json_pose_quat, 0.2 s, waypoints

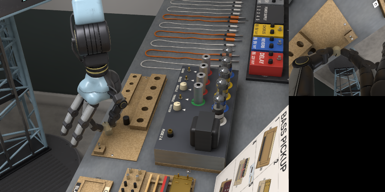R 679 46 60, 0 -1 -100, -17 -99 0, 16, tips 0 -21 175, 30 114 166, 0 19 177, -30 115 165. Camera 1507 -495 867, -62 52 -59, 68 73 -7
{"arm": {"position": [0.679, 0.046, 0.060], "rotation": [0.003, 0.996, -0.084, 0.003], "gripper": 0.016, "thumb": [0.000, -0.021, 0.175], "index": [0.030, 0.114, 0.166], "middle": [0.000, 0.019, 0.177], "ring": [-0.030, 0.115, 0.165]}}

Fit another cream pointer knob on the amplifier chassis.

{"arm": {"position": [0.680, 0.077, 0.090], "rotation": [0.003, 0.993, 0.121, -0.001], "gripper": 0.002, "thumb": [0.000, -0.014, 0.173], "index": [0.030, 0.106, 0.171], "middle": [0.000, 0.009, 0.173], "ring": [-0.030, 0.107, 0.170]}}
